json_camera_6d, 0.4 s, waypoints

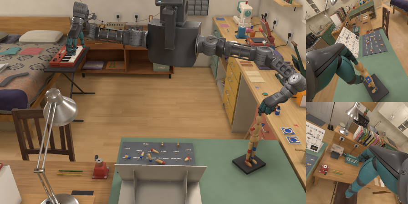R -415 -292 1585, 0 85 52, -28 50 -82, 96, tips 15 -12 123, 21 106 124, 4 106 125, -13 107 122. L 588 58 1494, -9 77 64, 95 -13 29, 25, tips 15 -19 124, 15 -75 125, 6 -44 74, -10 -40 66. Base. Camera 1186, 0 -85 -52
{"right": {"position": [-0.415, -0.292, 1.585], "rotation": [0.959, 0.145, -0.245, -0.285, 0.500, -0.818], "gripper": 0.096, "thumb": [0.015, -0.012, 0.123], "index": [0.021, 0.106, 0.124], "middle": [0.004, 0.106, 0.125], "ring": [-0.013, 0.107, 0.122]}, "left": {"position": [0.588, 0.058, 1.494], "rotation": [-0.303, -0.630, 0.715, 0.948, -0.125, 0.292], "gripper": 0.025, "thumb": [0.015, -0.019, 0.124], "index": [0.015, -0.075, 0.125], "middle": [0.006, -0.044, 0.074], "ring": [-0.010, -0.040, 0.066]}, "base": [0.000, 0.000, 0.000]}

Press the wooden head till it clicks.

{"right": {"position": [-0.415, -0.293, 1.585], "rotation": [0.959, 0.145, -0.245, -0.285, 0.501, -0.818], "gripper": 0.096, "thumb": [0.015, -0.012, 0.123], "index": [0.021, 0.106, 0.124], "middle": [0.004, 0.106, 0.125], "ring": [-0.013, 0.107, 0.122]}, "left": {"position": [0.587, 0.057, 1.498], "rotation": [-0.298, -0.633, 0.714, 0.952, -0.136, 0.276], "gripper": 0.019, "thumb": [0.015, -0.023, 0.124], "index": [0.015, -0.071, 0.126], "middle": [0.006, -0.044, 0.074], "ring": [-0.010, -0.040, 0.066]}, "base": [0.000, 0.000, 0.000]}
